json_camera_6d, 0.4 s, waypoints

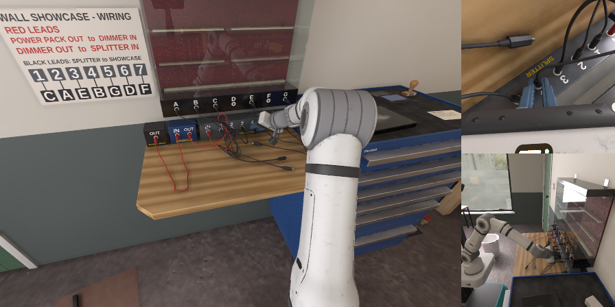R 105 -113 885, -52 8 85, -82 -31 -48, 12. Base. Camera 480, 0 -81 -59
{"arm": {"position": [0.105, -0.113, 0.885], "rotation": [-0.227, 0.948, -0.225, -0.822, -0.310, -0.477], "gripper": 0.012}, "base": [0.000, 0.000, 0.000]}

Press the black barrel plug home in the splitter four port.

{"arm": {"position": [0.103, -0.116, 0.891], "rotation": [-0.244, 0.951, -0.191, -0.822, -0.308, -0.480], "gripper": 0.000}, "base": [0.000, 0.000, 0.000]}
